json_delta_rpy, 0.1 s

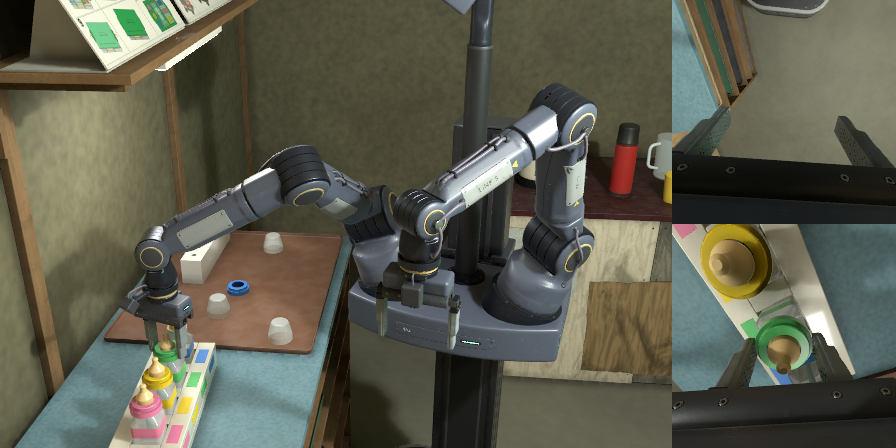R 450 -498 134, 1 0 -100, -4 -100 0, 57. L 445 15 279, 0 0 -100, 0 100 0, 110. Base. Camera 1516 303 988, -84 -34 -41, -37 93 -1

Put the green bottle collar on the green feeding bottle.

{"right": {"grip": 0.62}}
